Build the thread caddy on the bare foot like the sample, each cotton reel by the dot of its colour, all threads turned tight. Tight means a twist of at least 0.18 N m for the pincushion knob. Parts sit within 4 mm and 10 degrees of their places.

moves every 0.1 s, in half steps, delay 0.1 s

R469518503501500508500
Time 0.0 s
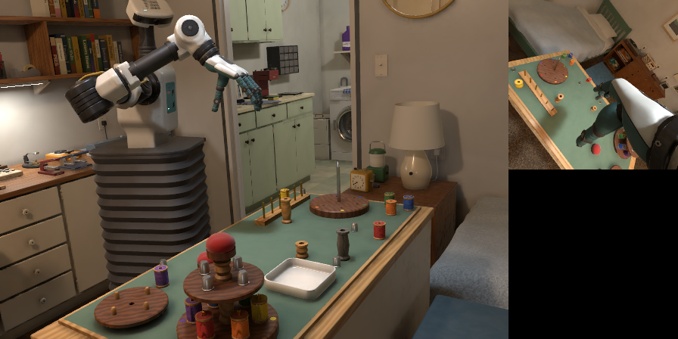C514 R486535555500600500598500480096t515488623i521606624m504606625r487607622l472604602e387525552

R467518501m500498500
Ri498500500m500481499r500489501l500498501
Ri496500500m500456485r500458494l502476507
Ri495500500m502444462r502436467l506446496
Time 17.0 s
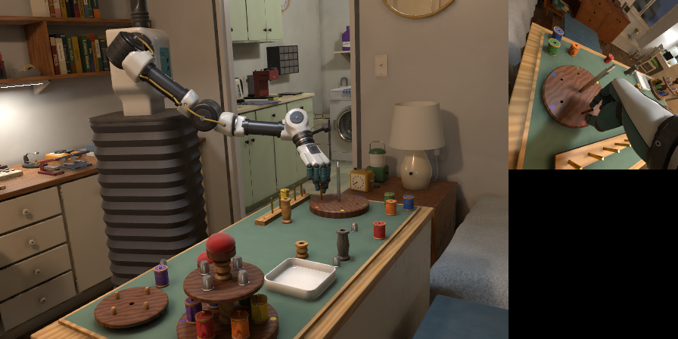C514 R544605592499600498543499410005t515532624i516562626m506544574r490541565l478540559e453549633

hold
hold
hold
R494486499
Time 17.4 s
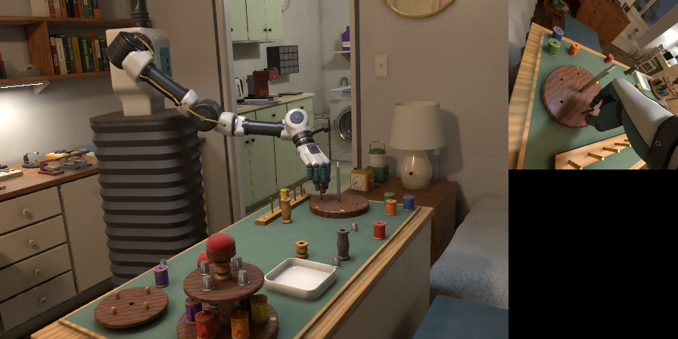C514 R544605592499600498543499410006t515532624i516562626m506544574r490540566l479539560e453549633

R494474499
R493466498
R488470497500496500500
R473478491500492500500
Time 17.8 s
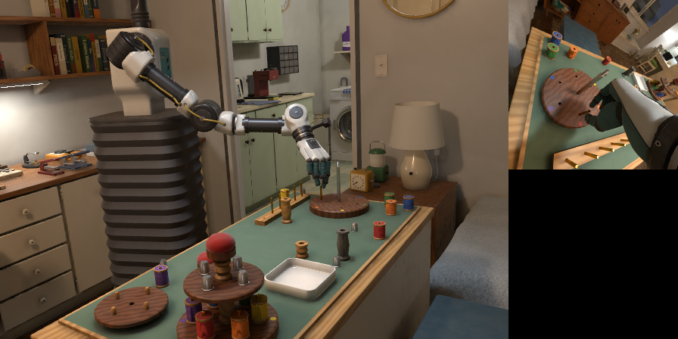C514 R544599592499600498544499410006t515532624i516562626m506544574r490540566l479539560e452550633

R455484487502484499500
R430490481503478500500
R413492476503472500500
R404498473503468500500
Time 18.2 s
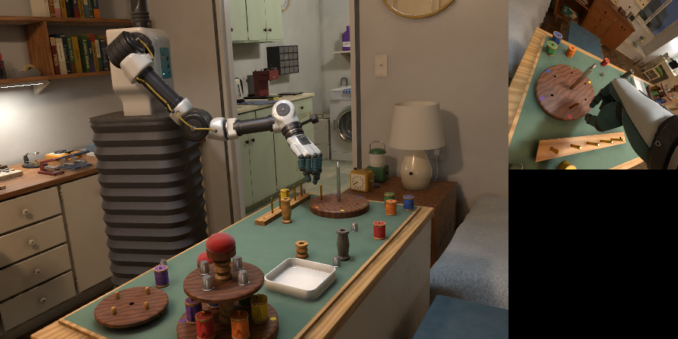C514 R532597589500600499556499417005t515532624i516562626m506544574r490540566l479539560e440560632

R405498472502468499500
R415502474502472499500
R429502476501476502500
R448506485501482502500
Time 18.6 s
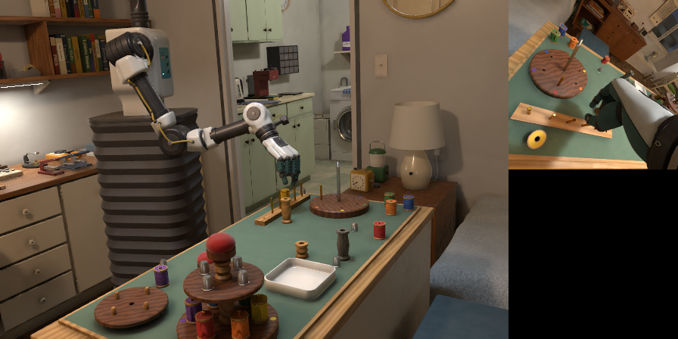C514 R516596585500600500571500430005t515532624i516562626m506544574r490540566l479539560e424569627

R466508488501488502500
R481510495
hold
hold
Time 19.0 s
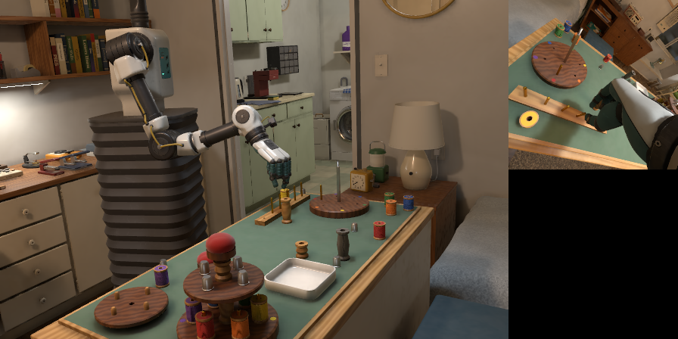C514 R512597584500600500575500434005t515532624i516562626m506544574r490540566l479539560e419571625

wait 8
R496502495
R495504494
hold
hold
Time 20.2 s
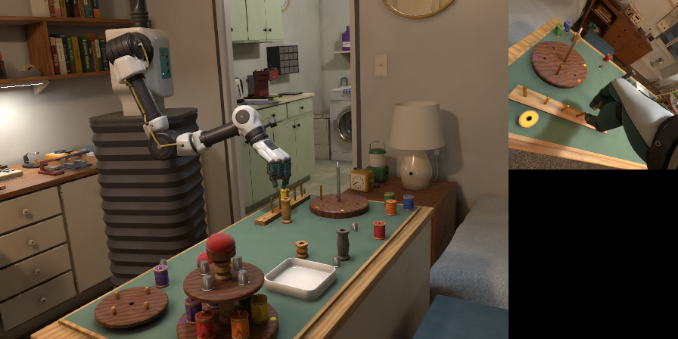C514 R512597583499600500575501434005t515532624i516562626m506544574r490540566l479539560e419571624

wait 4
R496516498500500497500
R496530498
R496540498
R498538497
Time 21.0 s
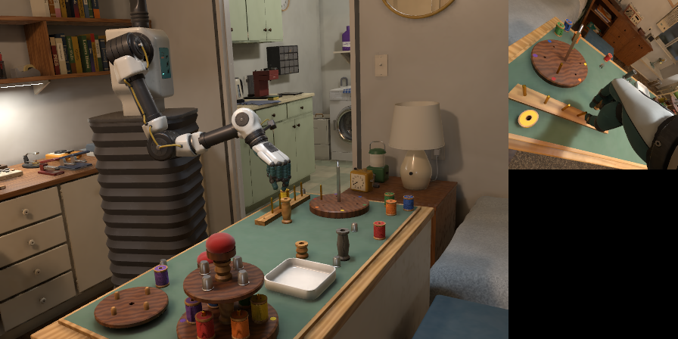C514 R512601583501600500575500434005t515532624i516562626m506544574r490540566l479539560e417571625

R496534498
R496526498
R496516498
hold
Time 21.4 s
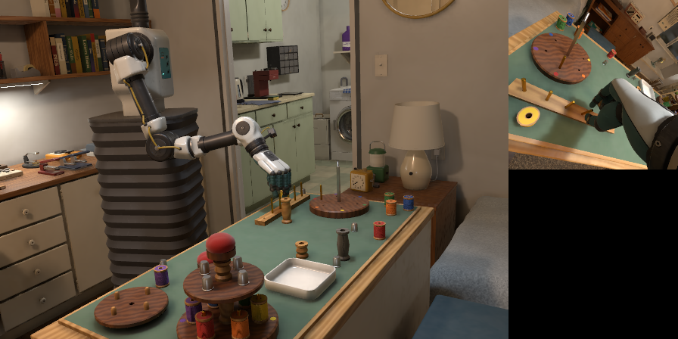C514 R512606583500600500575500434005t515532624i516562626m506544574r490540566l479539560e417571625

hold
Rt500505500i501494500
hold
Rt500505500i501493500
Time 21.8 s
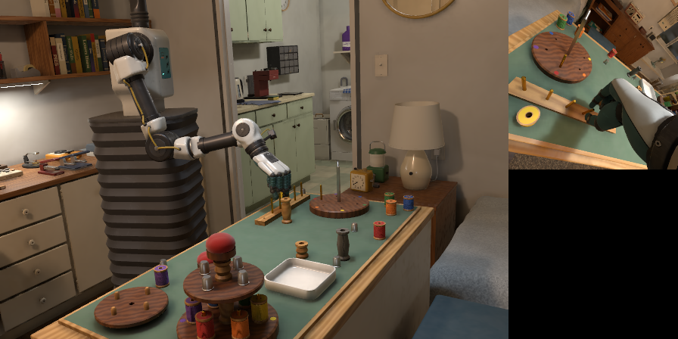C514 R512607583501600500575500434001t515535624i516558626m506544574r490540566l479539560e416571625

Rt500505500i501493500
Rt500505500
Rt500503499i500496498r500500499l500500499
Rt500503498i500496498m500500498r500501498l500501498
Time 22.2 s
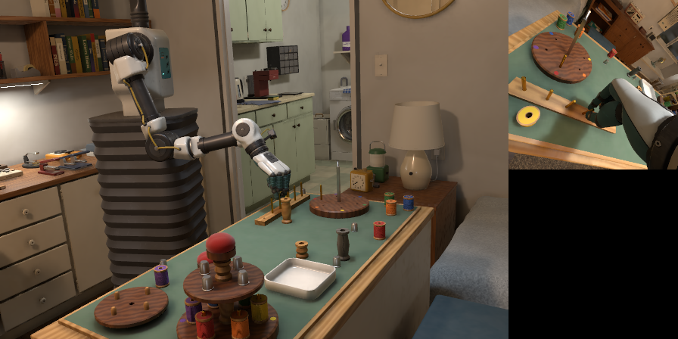C514 R512607583501600500575500434000t515537625i517555626m506544574r490540566l479539560e416571625

R498502497m500500497r500500497l500500498
Rl500500498
Rm500500498r500500498l500500498
hold
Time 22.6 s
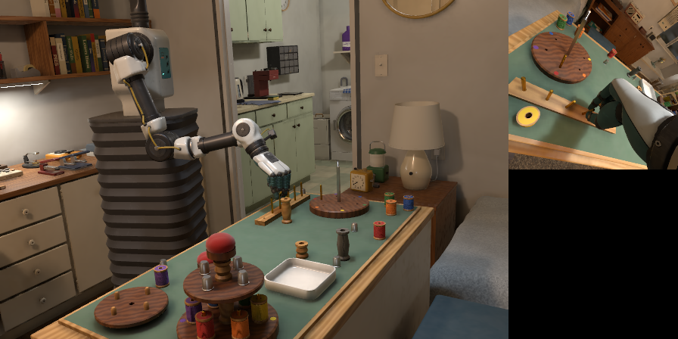C514 R512607583501600500575500434000t515537624i516554626m506544571r490540563l479539557e417571625

hold
R496494498
R496486498
R496480498
R500478497
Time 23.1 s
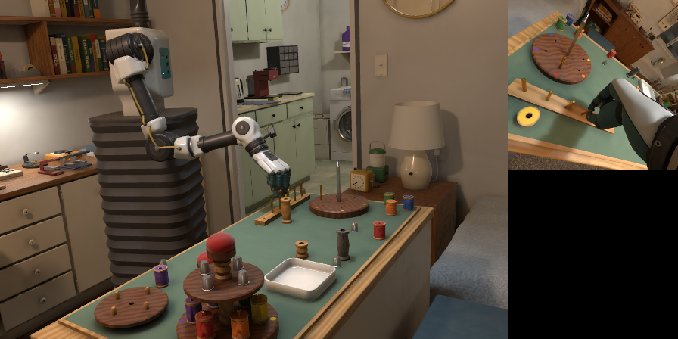C514 R512604583501600500575500434000t515537624i516554626m506544570r490540563l478539556e417571625

R511478494500498500500
R528480491500496500500
R555480486500492500500
R578480483500490500500
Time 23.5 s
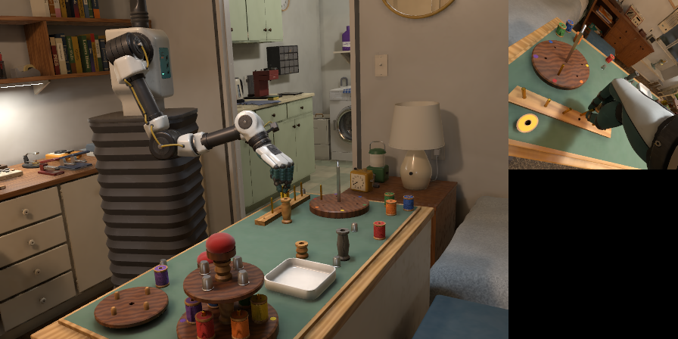C514 R517600582500600500576500436000t515537624i516554626m506544570r490540563l478539556e423569623

R592480482500488500500
R594484481503490500500
R585486483502490499500
R569490485502492499500
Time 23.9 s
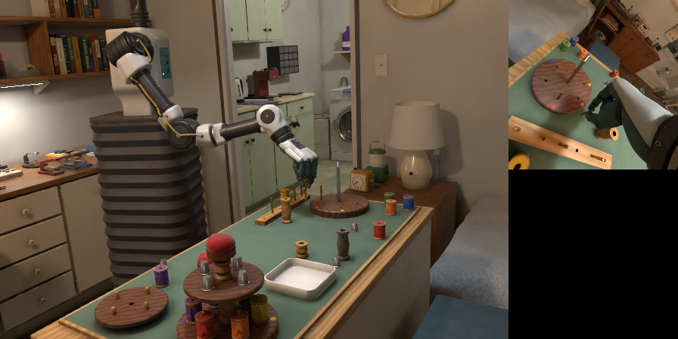C514 R536596579500600501581501441000t515537624i516554626m506544570r490540563l478539556e440559620

R547498489499494498500
R531500491499496498500
R512504496
hold
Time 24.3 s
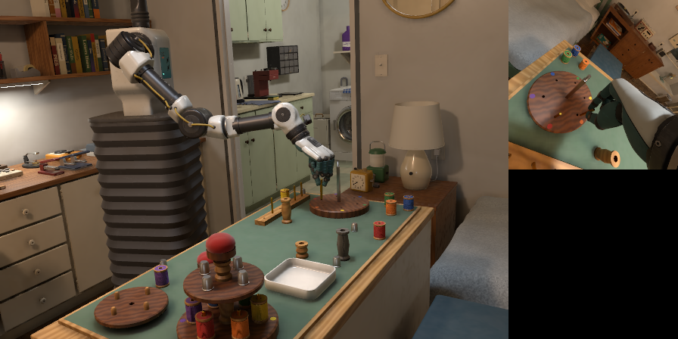C514 R544596578500600501583500444000t515537624i516554626m506544570r490540563l478539556e447552619

hold
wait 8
R493500498
hold
hold
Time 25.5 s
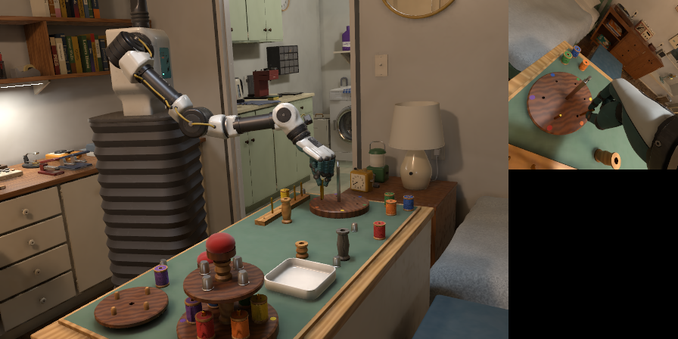C514 R544596578500600501583500444000t515537624i516554626m506544570r490540563l478539556e446553619

R496500498
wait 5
R494502499
R494506499
R494510499
R494514499500500497500
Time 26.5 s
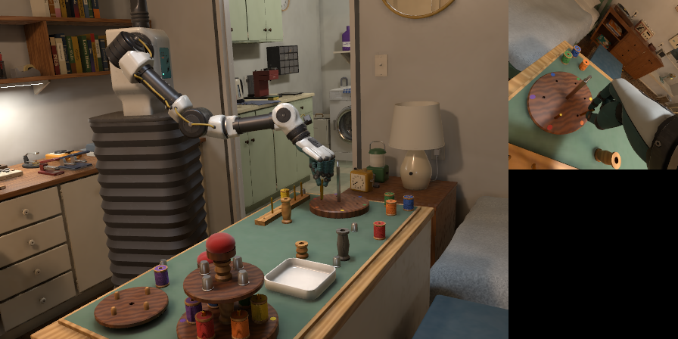C514 R544597578500600501583500444000t515537624i516554626m506544570r490540563l478539556e446553619

R494514499
R494514499
R496512498499502498500
R494512499
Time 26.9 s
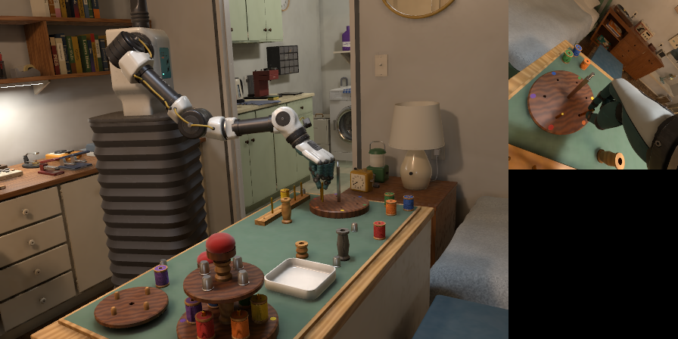C514 R544599578502600500583499444000t515537624i516554626m506544570r490540563l478539556e446553619

R494512499500500497500
hold
R496506495
R496504495
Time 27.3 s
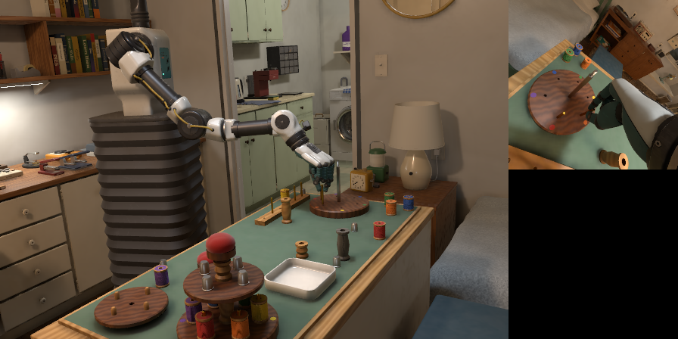C514 R544601578503600500583498444000t515537624i516554626m506544570r490540563l478539556e445554619

R496504495
R495504496
R495506496t501504499i500497499m500500499r500501499
R494508499
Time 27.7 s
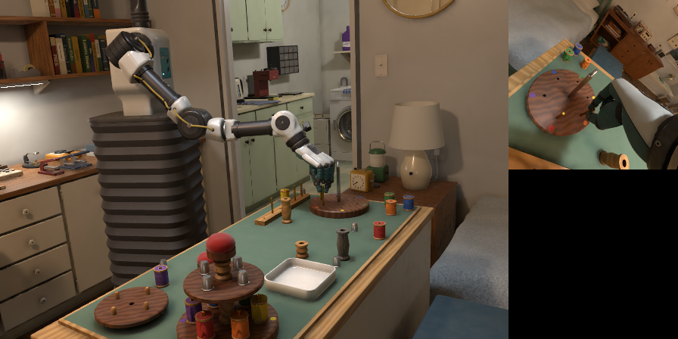C514 R544602578503600500583498444000t515537624i516554626m506544570r490540562l478539556e445554619

R494508499
R494508499
R496510498
R496510498
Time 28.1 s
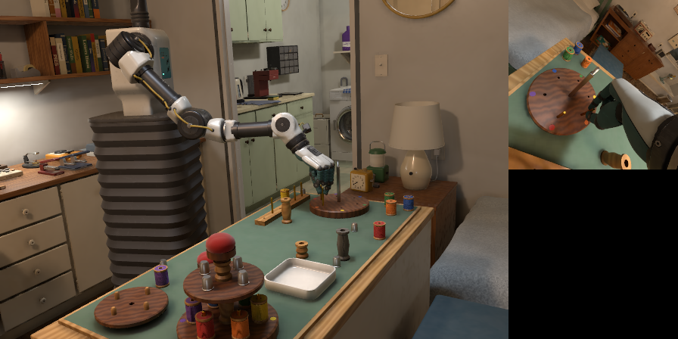C514 R544603578503600500583498444000t515537624i516555626m506544570r490541562l478539556e445554619

R496508498
R494508499
R494508499
hold
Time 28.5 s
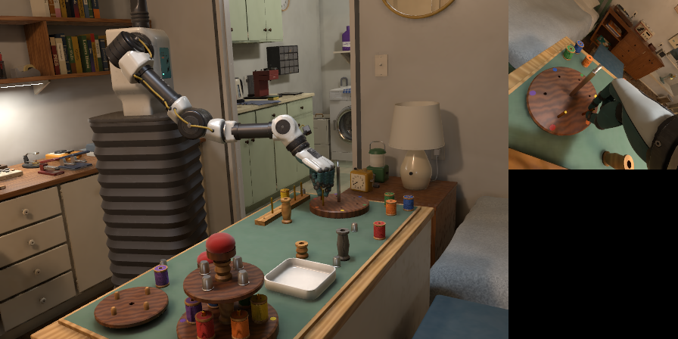C514 R544605578503600500583498444000t515537624i516555626m506544570r490541562l478539556e445554619

hold
hold
Rt500502500i500498500
Rt500501500i500499500
Rt500498500i500502500
